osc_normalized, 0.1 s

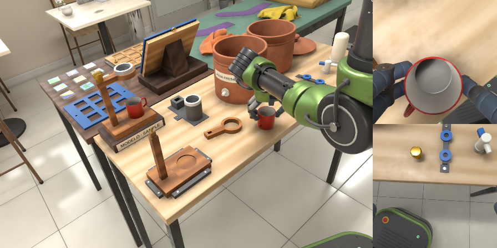R 424 -175 172, 43 25 -87, 50 -87 0, 126, tips 0 -75 146, 12 74 147, -12 74 147. L 417 160 48, 29 -12 -95, -39 -92 -1, 48, tips 0 32 145, 12 -32 146, -12 -33 146. Camera -232 554 628, 77 -15 -63, -29 -95 -12

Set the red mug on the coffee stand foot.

[0.000, 0.000, 0.000, 0.000, 0.000, 0.000, -1.00, 0.000, 0.000, 0.000, 0.000, 0.000, 0.000, 0.000, 0.000, 0.000, -0.005, 0.004, 0.037, 0.031, -0.003, -0.069, 0.48, 0.000, 0.000, 0.000, 0.000, 0.000, 0.000, 0.000, 0.000, 0.000]
